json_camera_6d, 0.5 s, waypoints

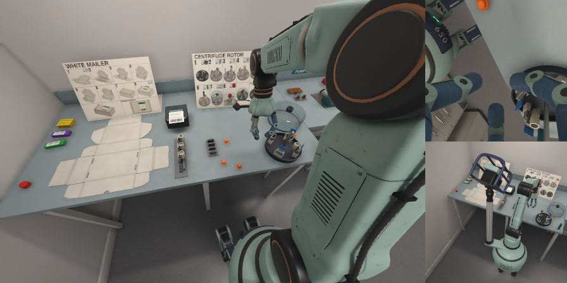R 189 -31 560, 13 83 55, 69 -47 55, 33, tips 0 -25 147, 21 12 146, -21 12 146. Base. Head -17 53. Camera 1477, 0 -60 -80
{"arm": {"position": [0.189, -0.031, 0.560], "rotation": [-0.715, -0.304, 0.629, 0.687, -0.472, 0.552], "gripper": 0.033, "thumb": [0.000, -0.025, 0.147], "index": [0.021, 0.012, 0.146], "middle": [-0.021, 0.012, 0.146]}, "base": [0.000, 0.000, 0.000], "head": [-0.297, 0.926]}

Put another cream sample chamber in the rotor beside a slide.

{"arm": {"position": [0.072, -0.018, 0.560], "rotation": [-0.935, 0.309, 0.171, -0.094, -0.684, 0.723], "gripper": 0.033, "thumb": [0.000, -0.025, 0.146], "index": [0.021, 0.012, 0.146], "middle": [-0.021, 0.012, 0.147]}, "base": [0.000, 0.000, 0.000], "head": [-0.297, 0.926]}
